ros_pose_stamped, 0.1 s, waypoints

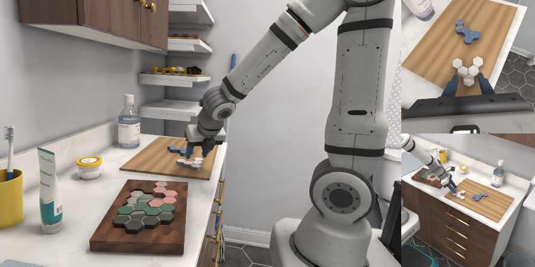R 405 -220 959, 29 -51 -81, -87 -50 0, 46. Camera 306 523 1213, 12 -96 -24, -99 -14 6
pose: {position: {x: 0.4053, y: -0.2199, z: 0.9587}, orientation: {x: 0.823, y: -0.476, z: 0.269, w: 0.156}}
gripper: {position: 0.0464}

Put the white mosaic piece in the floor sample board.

pose: {position: {x: 0.4054, y: -0.2200, z: 0.9287}, orientation: {x: 0.819, y: -0.481, z: 0.273, w: 0.154}}
